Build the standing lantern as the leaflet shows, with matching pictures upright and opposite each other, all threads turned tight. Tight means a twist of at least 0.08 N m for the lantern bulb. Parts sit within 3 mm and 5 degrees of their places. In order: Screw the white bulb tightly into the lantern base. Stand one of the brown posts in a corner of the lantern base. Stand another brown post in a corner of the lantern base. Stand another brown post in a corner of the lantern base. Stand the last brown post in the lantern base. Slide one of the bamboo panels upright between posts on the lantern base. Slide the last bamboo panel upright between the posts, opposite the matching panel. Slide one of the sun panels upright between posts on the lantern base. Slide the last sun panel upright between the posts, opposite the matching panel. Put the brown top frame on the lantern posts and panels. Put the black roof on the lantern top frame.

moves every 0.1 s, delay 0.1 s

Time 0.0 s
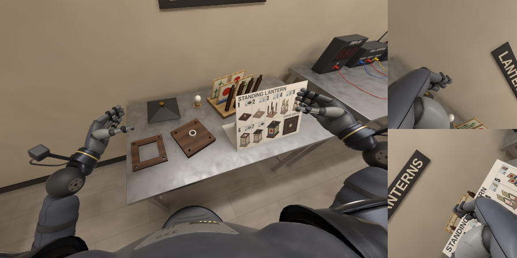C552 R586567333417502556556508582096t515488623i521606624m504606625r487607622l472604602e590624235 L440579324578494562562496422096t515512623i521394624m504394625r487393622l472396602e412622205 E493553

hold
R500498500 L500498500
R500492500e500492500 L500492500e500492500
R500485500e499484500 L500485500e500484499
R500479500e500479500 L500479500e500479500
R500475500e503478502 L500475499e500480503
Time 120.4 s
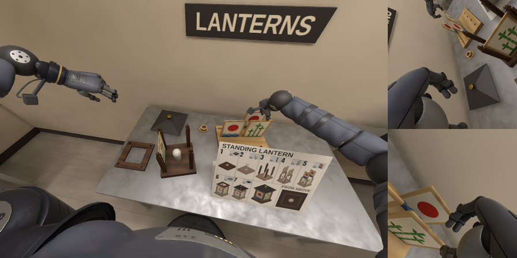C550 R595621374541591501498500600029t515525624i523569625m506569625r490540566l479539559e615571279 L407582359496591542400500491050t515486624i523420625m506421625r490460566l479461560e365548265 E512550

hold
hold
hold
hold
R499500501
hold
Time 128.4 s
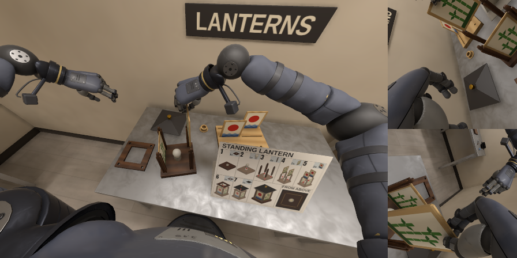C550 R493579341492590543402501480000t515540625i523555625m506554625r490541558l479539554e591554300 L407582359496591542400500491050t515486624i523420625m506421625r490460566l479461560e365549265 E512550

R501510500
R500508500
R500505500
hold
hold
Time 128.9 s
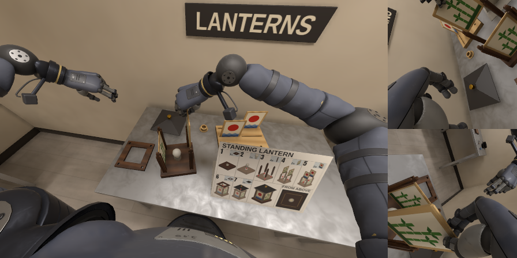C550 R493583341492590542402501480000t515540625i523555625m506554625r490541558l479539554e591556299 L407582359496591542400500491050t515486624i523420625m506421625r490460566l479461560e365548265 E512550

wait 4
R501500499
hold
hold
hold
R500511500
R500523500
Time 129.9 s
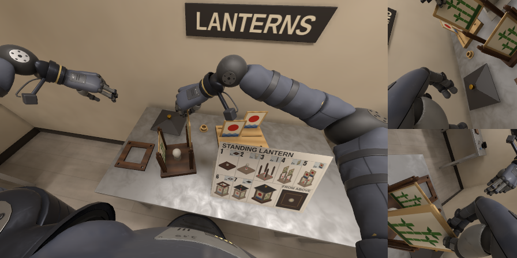C550 R493583340492590543402501480000t515540625i523555625m506554625r490541558l479539554e592557299 L407582359496591542400500491050t515486624i523420625m506421625r490460566l479461560e365548265 E512550

R500531500
R500534500
R500536499
R500536499
R500536500e500515496
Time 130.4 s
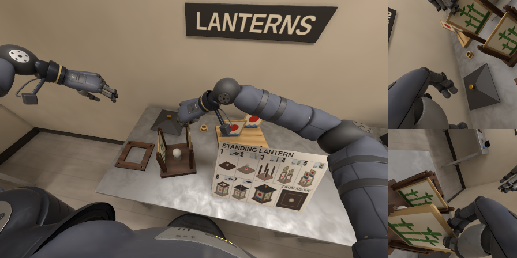C550 R493601340492590542402501480000t515540625i523555625m506554625r490541558l479539554e592568297 L407582359496591542400500491050t515486624i523420625m506421625r490460566l479461560e365548265 E512550

R501536500
R501535500
R500533500
R500525500
R500516499
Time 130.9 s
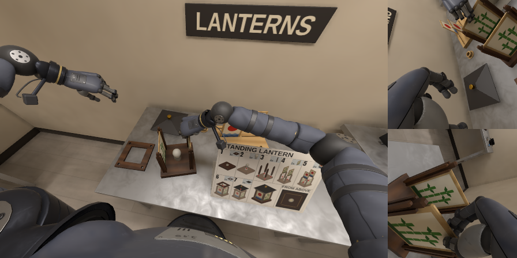C550 R493621340492590542402501480000t515540625i523555625m506554625r490541558l479539554e592577294 L407582359496591542400500491050t515486624i523420625m506421625r490460566l479461560e365548265 E512550

R500511499
R500508500
R500504500
hold
hold
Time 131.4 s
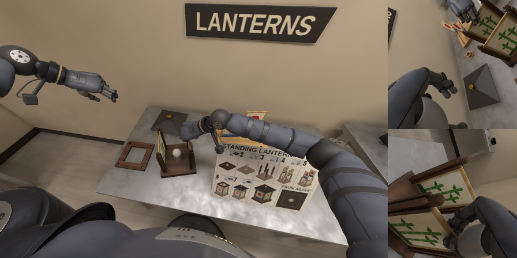C550 R493625340492590543402501480001t515539625i523556625m506554626r490541558l479538554e591579294 L407582359496591542400500491050t515486624i523420625m506421625r490460566l479461560e365548265 E512550

Rt501512496i499495498m500494498l500499501
Rt500504499i500498499m500498499l500500501
Rt500499500i500501500m500501500l500501500
Rt500498500i500502500m500502500l500501500
Rt500497500i500503500m500503500
R500501500t500496500i500504500m500504500
Rt500495499i500505500m500505499r500499503l501500502
Rt500496500i500502501m500504500r500499506l500500503
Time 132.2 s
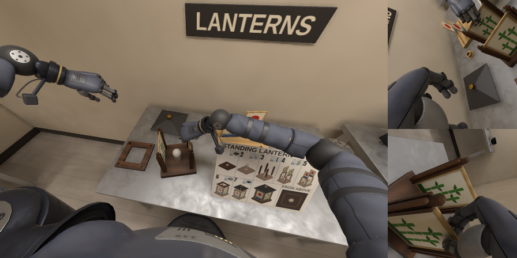C550 R493626340492590542402501480011t515534625i523561625m506559625r490541558l478539554e591579294 L407582359496591542400500491050t515486624i523420625m506421625r490460566l479461560e365548265 E512550

Ri500501500m500502500l500500503
Rr500500504l500500503
hold
Rr500500502l501500502
Rr500500502
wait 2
R501488500t501493499i500507500m500507500
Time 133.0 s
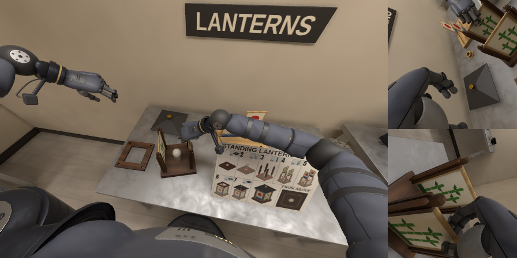C550 R493625340492590542402501480015t514532625i523561625m506561625r490540566l479539559e591579294 L407582359496591542400500491050t515486624i523420625m506421625r490460566l479461560e365548265 E512550

R502475501499501499500
R507468504497507499500t500494500m500506500
R513467508494513499500
R522470513492516500500
R528475517491517500500
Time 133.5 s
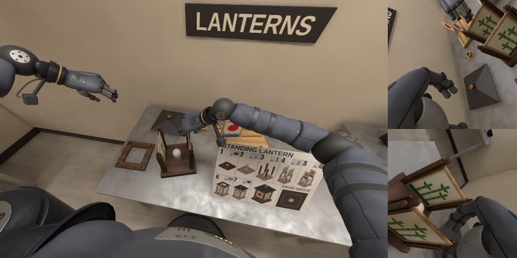C550 R497611343498593537400501492029t515524625i523568625m506569625r490540566l479539559e594570295 L407582359496591542400500491050t515486624i523420625m506421625r490460566l479461560e365548265 E512550

R531480519491518500500
R532483520492518501500e511485497
R533486520492517502500e513486495
R534489520492517502500e511491495
R534492521492517502500
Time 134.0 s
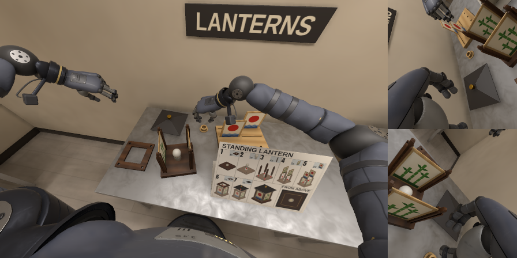C550 R515602353506598521403500525029t515524625i523568625m506569625r490540566l479539559e601564293 L407582359496591542400500491050t515486624i523420625m506421625r490460566l479461560e365549265 E512550

R535494522492517503500
R535496522493517504500
R536499521493517504500
R537502521493517504500
R536503521494517504500
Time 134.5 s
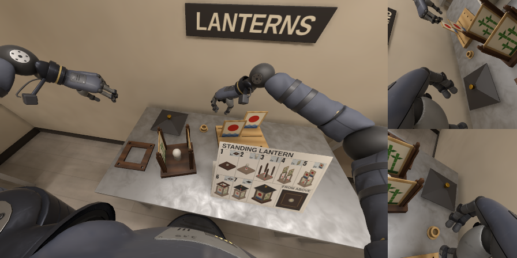C550 R532600363504600506415500552029t515524625i523568625m506569625r490540566l479539559e604563291 L407582359496591542400500491050t515486624i523420625m506421625r490460566l479461560e365548265 E512550

R536505521494517505500
R536506520494517506500
R537508519495517506500e505500496
R537509519495518506500
R537511519496518506500
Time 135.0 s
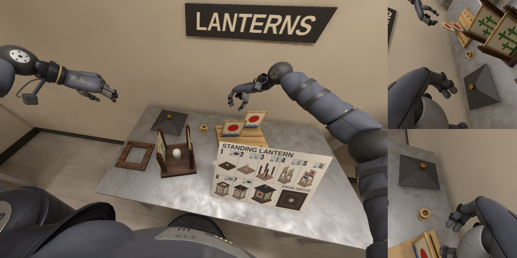C550 R554603375492599493439501579029t515524625i523568625m506569625r490540566l479539559e607564289 L407582359496591542400500491050t515486624i523420625m506421625r490460566l479461560e365548265 E512550

R536512518496517507500
R536513517497517507500
R535514516497517507500
R536516515498517508500
R535517514499517508500
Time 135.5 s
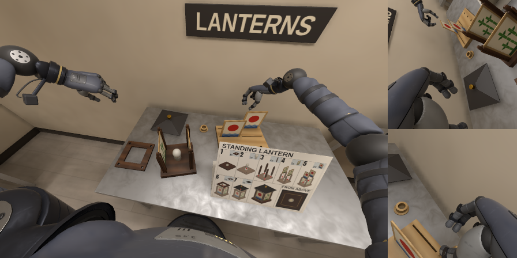C550 R573610385475597491467501595029t515524625i523568625m506569625r490540566l479539559e606568288 L407582359496591542400500491050t515486624i523420625m506421625r490460566l479461560e365548265 E512550

R534518513499517508500
R532518512499516507500
R525517509499513506500
R517513506500510504500
R509507502
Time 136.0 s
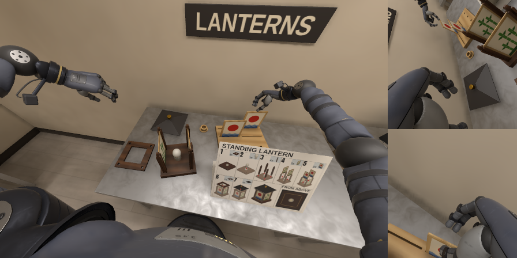C550 R589620391461592498495500600029t515524625i523568625m506569625r490540566l479539559e603572289 L407582359496591542400500491050t515486624i523420625m506421625r490460566l479461560e365548265 E512550

R503502500
R500499500500500500500
hold
R500501500t500506500i500497500m500496500
R498510500t500507500i500496500m500495500
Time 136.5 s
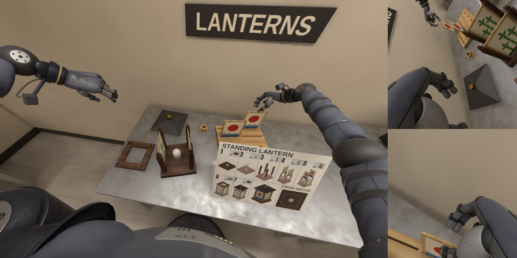C550 R590621392460592499498500600029t515524625i523568625m506569625r490540566l479539559e603572289 L407582359496591542400500491050t515486624i523420625m506421625r490460566l479461560e365548265 E512550

R497518500t500506500i500496500m500495500
R498522500t500505500i500496500m500495500
R499521500t500505500i500496500m500495500
R499513500t500505500i500496500m500495500
Rt500505500i500496500m500495500
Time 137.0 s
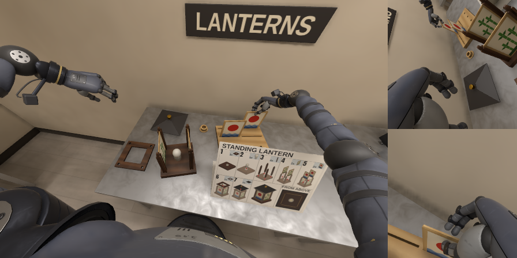C550 R589630391460592499498500600012t515534625i523562625m506560626r490540566l479539559e599576290 L407582359496591542400500491050t515486624i523420625m506421625r490460566l479461560e365548265 E512550

Rt500505500i500496500m500495500
Rt500505500i500496500m500495500
Rt500506499i500495500m500494499
Rt500501499i500495500m500500499
Ri500495500m500500499
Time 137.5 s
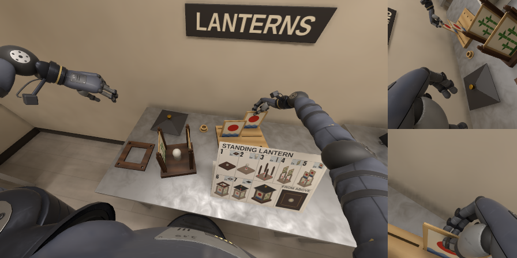C550 R589631392460592499498500600002t515538625i524556626m506555626r490540566l479539559e599576290 L407582359496591542400500491050t515486624i523420625m506421625r490460566l479461560e365548265 E512550

R500499500t500508498i500499499m500496498
R500493500t501514496i499497498m500493498r500501498l500501498
R500486500t502519494i498495497m499492497r500500497l500500497e507492498
R501481500i498493497m499491496r500500497l501500497e509488497
R501479500r500500497l501500498e508489497
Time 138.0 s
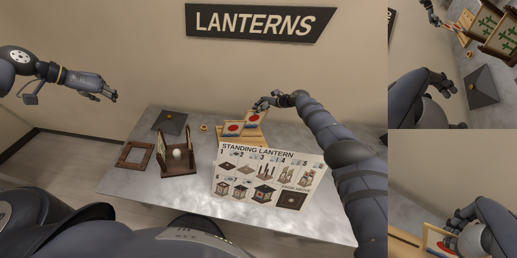C550 R589627392460592499498500600000t515540625i523555625m506555626r490540564l479539557e602573290 L407582359496591542400500491050t515486624i523420625m506421625r490460566l479461560e365548265 E512550

R500481499r500500497l501501498
R500485499r500500497l500500498
R499492500
Rt501516494r500500497l500500498
R500500500
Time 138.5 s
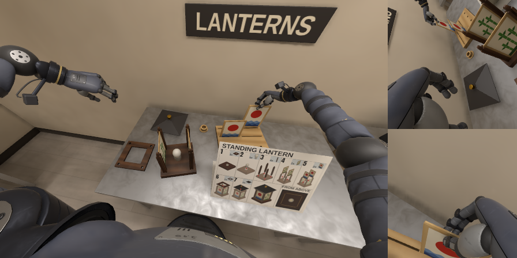C550 R589619392460592499498500600000t515540625i523555625m506555626r491540560l479539554e604570289 L407582359496591542400500491050t515486624i523420625m506421625r490460566l479461560e365548265 E512550

hold
Rr499501499l501499501
Rm499492496
hold
Rl501499501
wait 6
R491492498
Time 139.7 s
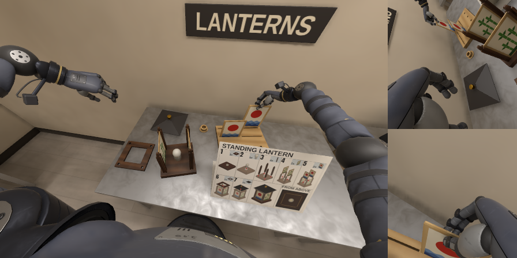C550 R589619392460592499498500600000t515540625i523555625m506555626r490541558l479538554e604570289 L407582359496591542400500491050t515486624i523420625m506421625r490460566l479461560e365548265 E512550

R481484496
R470476493
R461473491
R456472491
R455472491500499500500
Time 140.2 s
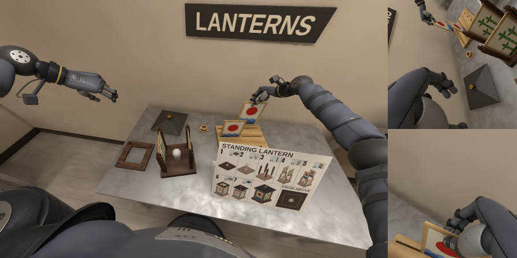C550 R574609388460592499498500600000t515540625i523555625m506555626r490541558l479538554e609567286 L407582359496591542400500491050t515486624i523420625m506421625r490460566l479461560e365548265 E512550

R455472491500498500500
R455473491500498500500e497486505
R454474491500498500500e494484508
R454474490501497500500
R454475490501497500500
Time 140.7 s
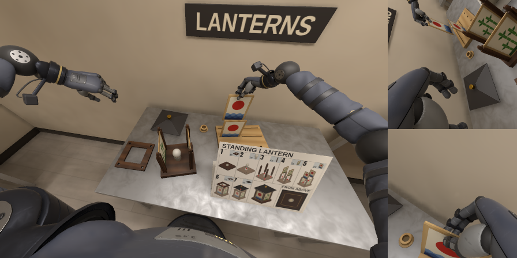C550 R549594383461592499495499600000t515540625i523555625m506555626r490541558l479538554e607560289 L407582359496591542400500491050t515486624i523420625m506421625r490460566l479461560e365548265 E512550

R454475490500498499500
R454476490500498499500
R454477489500497500500
R453478488500497500500e481484513
R452479487
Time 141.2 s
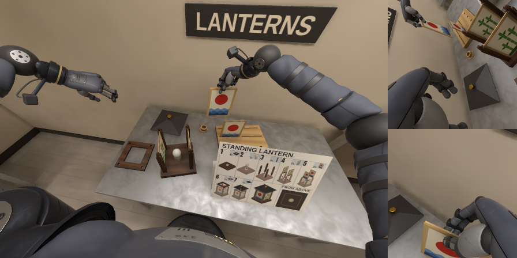C550 R524581377461592497490499599000t515540625i523555625m506555626r490541558l479538554e598552296 L407582359496591542400500491050t515486624i523420625m506421625r490460566l479461560e365549265 E512550

R453482486501498499500
R452483485
R452485483500498500500
R452487481500497500500
R453491478501497500500
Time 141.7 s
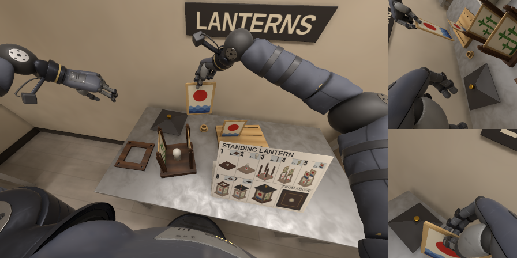C550 R498571369463593497486498599000t515540625i523555625m506555626r490541558l479538554e583546303 L407581359496591542400500491050t515486624i523420625m506421625r490460566l479461560e365548265 E512550

R453495476501498500500e474491508
R456500475e474492507
R460504474500499500500e475496506
R470509479e481500504
R481510486
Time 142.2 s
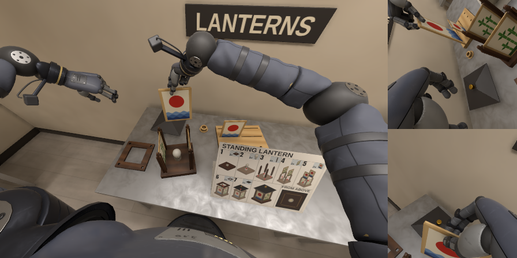C550 R474571355463593496483497599000t515540625i523555625m506555626r490541558l479538554e571544306 L407582359496591542400500491050t515486624i523420625m506421625r490460566l479461560e365549265 E512550

R492507493500500500500
hold
hold
hold
R501500500
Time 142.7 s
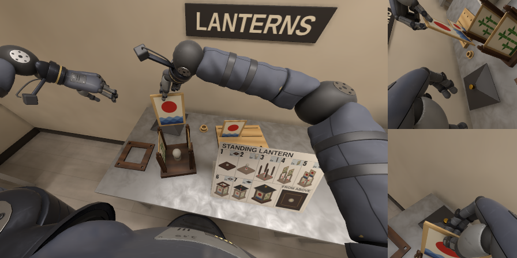C550 R470573353463593496483497599000t515540625i523555625m506555626r490541558l479538554e569544306 L407582359496591542400500491050t515486624i523420625m506421625r490460566l479461560e365548265 E512550

R501502500
R501505500
R501509499
R501510499
R500510500
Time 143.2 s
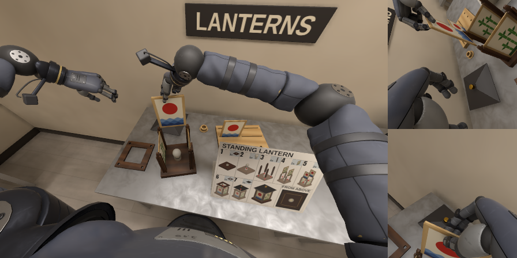C550 R471577353463593496483497599000t515540625i523555625m506555626r490541558l479538554e570546306 L407582359496591542400500491050t515486624i523420625m506421625r490460566l479461560e365548265 E512550

R500510500
R500511500
R501510500
R501509500
hold
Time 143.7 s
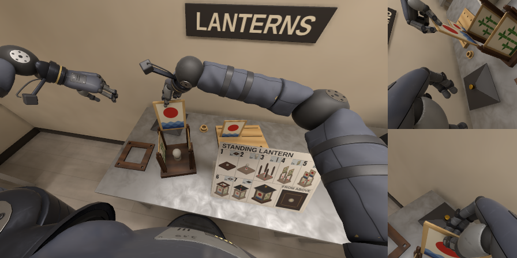C550 R471582353463593496483497599000t515540625i523555625m506555626r490541558l479538554e570550306 L407582359496591542400500491050t515486624i523420625m506421625r490460566l479461560e365548265 E512550

R500501499
hold
hold
R500511500
R500523500
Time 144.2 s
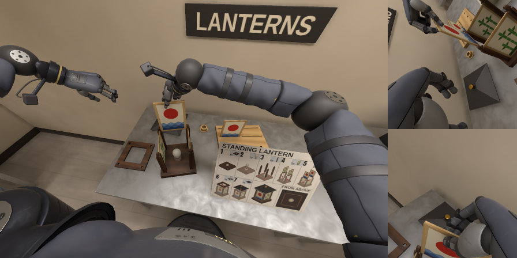C550 R471585353463593496483497599000t515540625i523555625m506555626r490541558l479538554e570551306 L407582359496591542400500491050t515486624i523420625m506421625r490460566l479461560e365548265 E512550

R500531500e502515499
R500535500e500517499
R500536500e501520498
R501536500e500520498
R501536500e501519497
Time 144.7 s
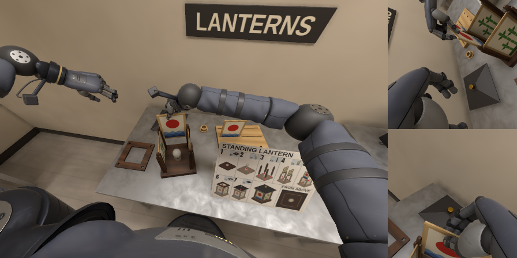C550 R471603353463593496483497599000t515540625i523555625m506555626r490541558l479538554e570561306 L407582359496591542400500491050t515486624i523420625m506421625r490460566l479461560e365548265 E512550

R500536500e498520497
R500535500e497519497
R500533499
R500525499
R500517499
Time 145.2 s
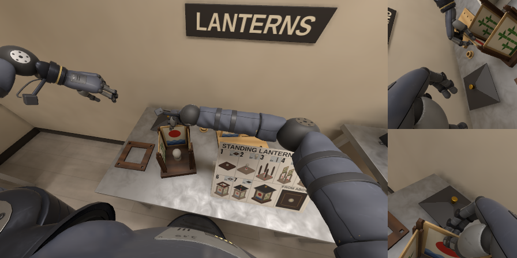C550 R471621353463593496483497599000t515540625i523555625m506555626r490541558l479538554e569571304 L407582359496591542400500491050t515486624i523420625m506421625r490460566l479461560e365548265 E512550

R500511500
R501508500
R501504500
hold
hold
Rt501508497i499496498m500496498l500500501
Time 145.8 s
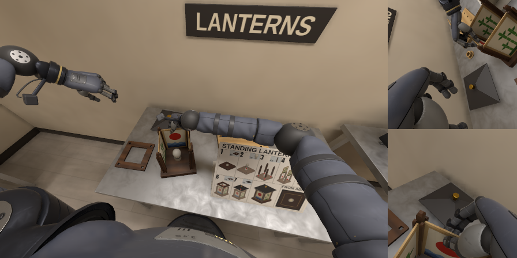C550 R471625353463593496483497599002t515538625i523556625m506555626r490541558l479538555e569573303 L407582359496591542400500491050t515486624i523420625m506421625r490460566l479461560e365548265 E512550

Rt499500500i500499500m500499500l500500501
Rt500499500i500502500m500501500l501500500
Rt500498500i500503500m500503500l501500500
Rt500497500i500504500m500504500
Rt500493499i500506500m500506499r500500502l500500501
R500500500t500495499i500503500m500504499l500500503
Ri500501500m500502500r500501504
Rt500499500r500500504l500501503
